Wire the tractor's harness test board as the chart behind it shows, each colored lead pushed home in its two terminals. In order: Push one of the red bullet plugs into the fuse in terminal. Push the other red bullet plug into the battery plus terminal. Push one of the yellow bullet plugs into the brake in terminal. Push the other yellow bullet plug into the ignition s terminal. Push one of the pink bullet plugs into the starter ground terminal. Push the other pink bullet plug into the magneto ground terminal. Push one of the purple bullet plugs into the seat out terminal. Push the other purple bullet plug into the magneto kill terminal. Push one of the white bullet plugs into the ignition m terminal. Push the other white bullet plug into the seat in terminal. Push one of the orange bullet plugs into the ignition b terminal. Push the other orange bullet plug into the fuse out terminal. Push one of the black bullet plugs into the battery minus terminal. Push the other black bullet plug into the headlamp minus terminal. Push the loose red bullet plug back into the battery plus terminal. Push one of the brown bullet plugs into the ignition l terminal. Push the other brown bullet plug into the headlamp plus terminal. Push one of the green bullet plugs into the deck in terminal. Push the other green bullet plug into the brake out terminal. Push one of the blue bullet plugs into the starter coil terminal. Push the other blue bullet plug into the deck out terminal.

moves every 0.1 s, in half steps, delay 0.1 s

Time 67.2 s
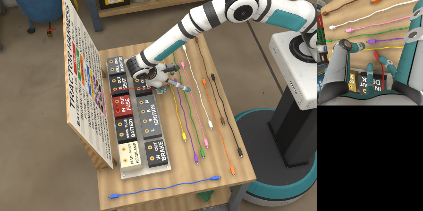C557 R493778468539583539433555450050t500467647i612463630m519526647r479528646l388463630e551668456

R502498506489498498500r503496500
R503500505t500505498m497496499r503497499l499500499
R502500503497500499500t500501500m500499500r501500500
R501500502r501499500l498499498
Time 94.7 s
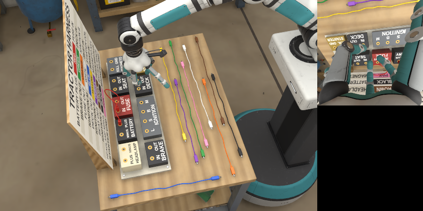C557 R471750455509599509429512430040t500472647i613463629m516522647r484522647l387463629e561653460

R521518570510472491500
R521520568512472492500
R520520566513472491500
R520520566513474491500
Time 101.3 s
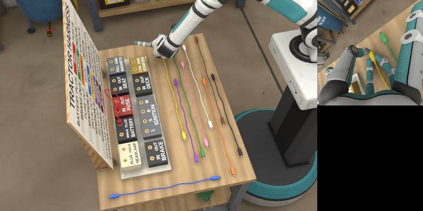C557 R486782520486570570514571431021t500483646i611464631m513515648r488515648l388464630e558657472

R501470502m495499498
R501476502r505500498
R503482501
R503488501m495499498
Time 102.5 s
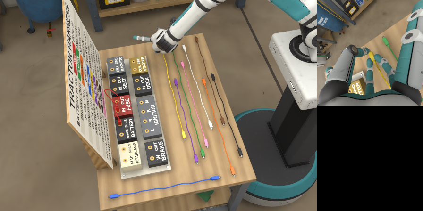C557 R486775520487571569514570430021t500483646i612464630m512514647r488515647l388464630e561652472

R500468447482522498500
R497468425477524498500r509498497
R497472410476526500500m492499497
R500474403476528500500
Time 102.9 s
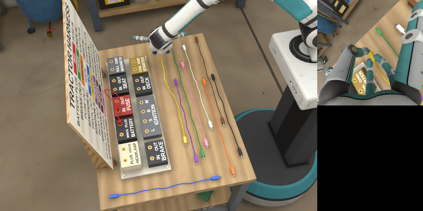C557 R486769506498581559502559419020t500483646i612464630m512514647r488514647l388464630e563650467

R501474401476528500500m491499497
R499476399475528502500r509499497
R499478399475528505500r510499497
R501478401475528505500
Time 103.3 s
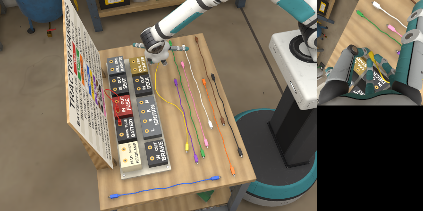C557 R486764483508590543483544412020t500483646i612463630m512514647r488514647l388464630e565649462

R501480401477526506500
R501480401477526506500m490499497
R501480401477528508500
R501480401476528511500r511498496
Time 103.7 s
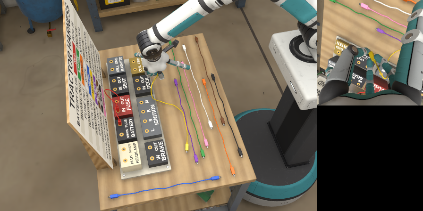C557 R486760460510596525463527411020t500483646i612463630m512514647r488514647l388464630e567647457

R502482400476528511500m489498496
R502484402479528512500
R501484401480526513500
R502484400478526515500r512498496
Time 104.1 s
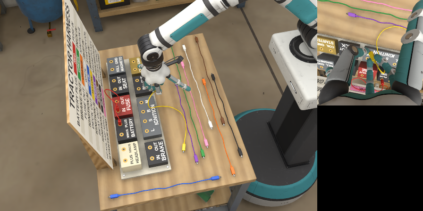C557 R486757438505600508443510418020t500483646i612463630m512514647r488514647l388464630e570645452

R503484401478528515500
R503484401481528515500m488498496
R502486400482528517500
R499488399483526518500m488498495
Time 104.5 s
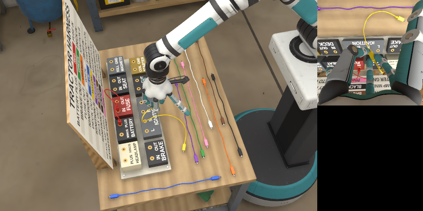C557 R486754414494600494427492432020t500483646i612463630m512514647r489514647l388464630e575642447

R501490401485526520500
R502492400485526520500r513499495
R501498401485526520500m487498495
R498508405487526521500
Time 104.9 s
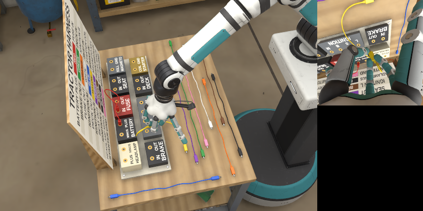C557 R485752391477596487418474450020t500483646i612463630m511514647r489514647l388464630e578642440

R494544437488528522500
R492578474490528521500
R495574496492522520500
R499550503492518517500m486498495r514499495
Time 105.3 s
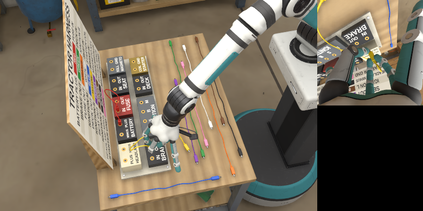C557 R482765379458590486415456471020t500483646i612463630m511514647r489514647l388464630e576647433

R503538505496516515500
R503530505497516514500
R503520501496514512500
R501512502497508507500
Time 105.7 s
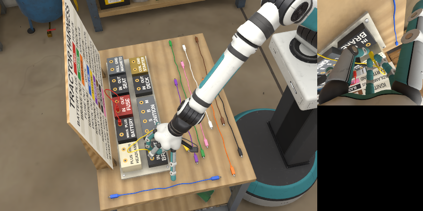C557 R482772379448585489417447481020t500483646i612463630m511514647r489514647l388464630e576649429

Rm485498495
hold
Rr515499495
hold
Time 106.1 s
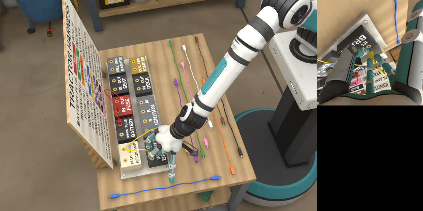C557 R482773379447584490418446484020t500483646i612463630m511514647r489514647l388464630e575650429

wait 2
Rm484498494
R502498503
hold
Rr516498494
hold
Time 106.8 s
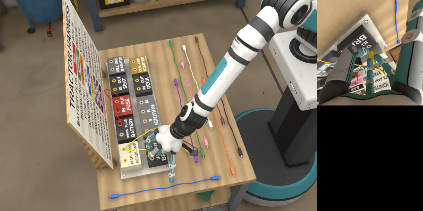C557 R482773379447584490418446484020t500483646i612463630m511515647r489515647l388464630e575650429

hold
R498504501m484498493
R494510499m483498493
R496512498
R500510500
R502506503r517497493
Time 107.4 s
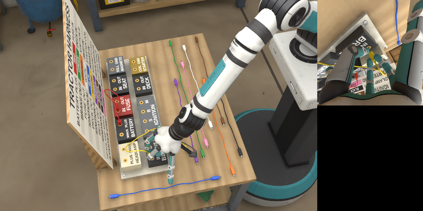C557 R481776378447584490418446484020t500483646i612463630m511515647r489515647l388464630e574652428

R502502503
R505504504
R508502504m483497493
R506500506503502493500
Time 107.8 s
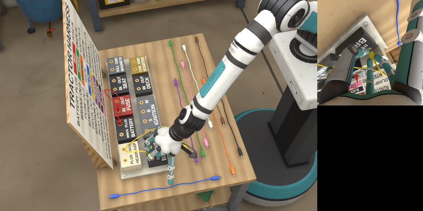C557 R481776379447584490418446484020t500483646i612463630m511515647r489515647l388464630e574652428

R503498505504502485500r517497493
R502496503504500481500m482497493
R502496503503500476500
R502496503504500471500r518497493
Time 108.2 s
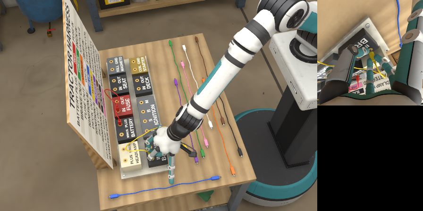C557 R482776379456590492412455483020t500483646i612463630m511515647r489515647l388464630e572653428

R502496503505500468500
R504496502506500467500m482496492
R504496502506498467500m482495492r518496492
R501494502508498468500r518496492
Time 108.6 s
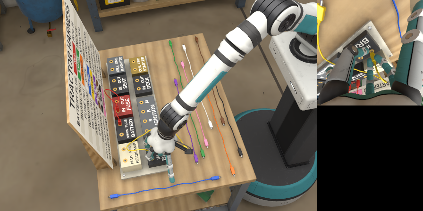C557 R483775379478598496404478482021t500483646i612463630m511516647r489515647l388464630e567659428

R501496502504500478500m482495492
hold
Rm482494491
Rr519496491
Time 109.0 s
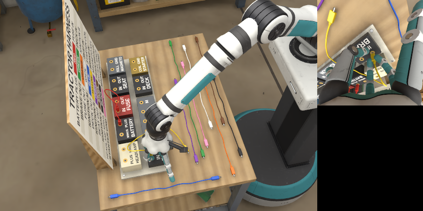C557 R483775379491600498402491481021t500483646i612463630m511516647r489515647l388464630e565662428

hold
R502500503m481493491
R502502503
hold
R502504503m481493490
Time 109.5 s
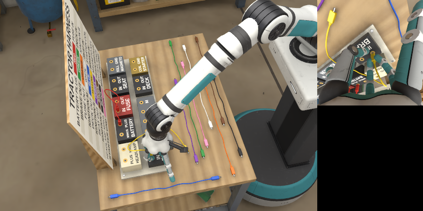C557 R483775379491600498402490481020t500483646i612463630m511515647r489514647l388464630e565662428

hold
R503506505
Rr520496491
R502506503r520496492
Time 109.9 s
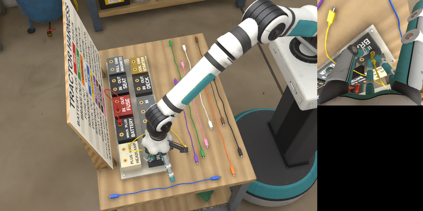C557 R483775379490600498402490481019t500483646i612463630m511514646r489514646l388464630e565663427

R502506503m481493491
Rr520497492
R502506503m480494491
hold
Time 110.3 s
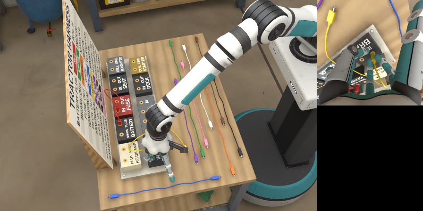C557 R483775379490600498402490481019t500483646i612463630m511514647r489514646l388464630e565663427

R503506505501500497500
hold
hold
hold
R504508502m479494490r520498492
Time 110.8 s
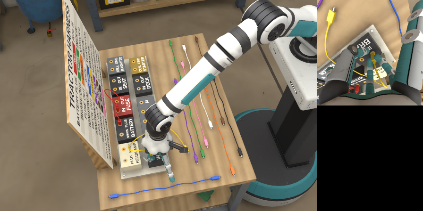C557 R483775379491600498402491481019t500483646i612463630m511514647r489514646l388464630e564663427

R504510502
R503510505
R503512505
R503514505
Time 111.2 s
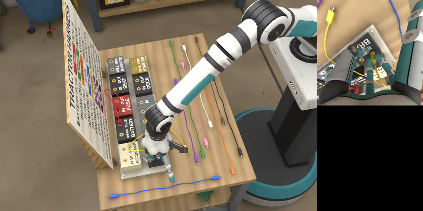C557 R483776379491600498402490481019t500483646i612463630m511514646r489513646l388464630e564663427

R505514504m478495491r520499493
R505514504
R505514504
hold
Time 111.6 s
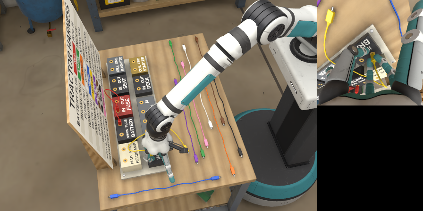C557 R483776379491600498402490481019t500483646i612463630m511514647r489514646l388464630e564664427

R505512504
hold
Rr521500493
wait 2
R503500505m478496490
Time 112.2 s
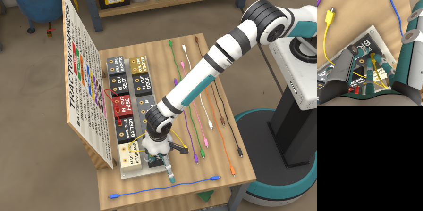C557 R483777379491600498402490481019t500483646i612463630m511514647r489514647l388464630e564664427

R503494505
R503492505
R503490505
hold
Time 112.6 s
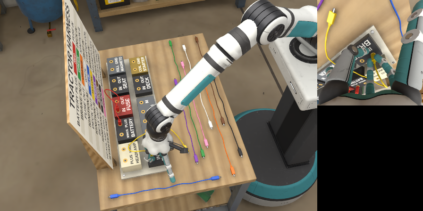C557 R483776379492600498402492481021t500483646i612463630m511516648r489516648l388464630e564663427

Rm477494489r521498491
Rm477493488
Rr521497490
Rt500498500m478494488r521498490
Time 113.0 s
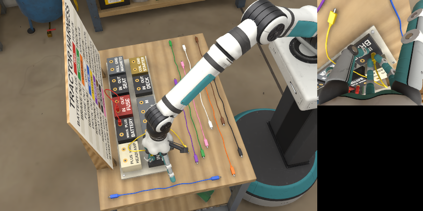C557 R483776379492600498402492481021t500483646i612463630m511516648r489516648l388464630e564663427

R508500504t500495500m480497488r518501490
R515506504t500492501m482501489r516504491
R516506506t500490500m485504489r513507491
R514504507t500489500m489506491r509509493
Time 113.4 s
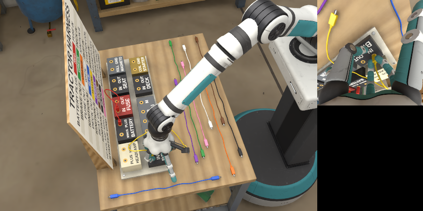C557 R485777379491600498402491481033t500475647i612463630m512522646r489522646l388464630e565662428

R512502507t500489500m492507492r506511494
R511500505t500490500m493508494r505512495
R511500505m493507495r504510497
R509498506m494505498r502507499
